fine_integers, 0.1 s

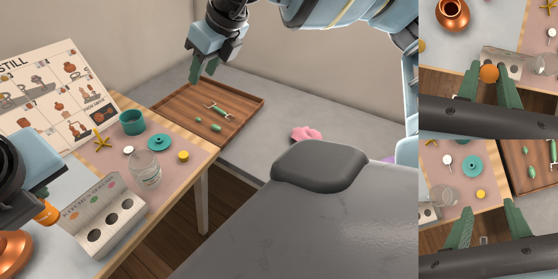R 486 -326 1095, 41 4 -91, 9 -100 -1, 43. L 432 36 1067, 48 10 -87, 20 -98 0, 24. Base. Head -43 46. Camera 169 -54 1321, 51 -47 -72, -68 -74 0
48609,-32645,109514,-30408,-1380,-6632,4305,43164,3639,106661,-29747,-3056,-7841,2384,0,0,0,-7450,8067

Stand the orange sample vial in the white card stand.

48639,-32656,109510,-30406,-1381,-6629,4305,44400,2772,101859,-29768,-3063,-7875,0,-7,5,2,-7445,8067
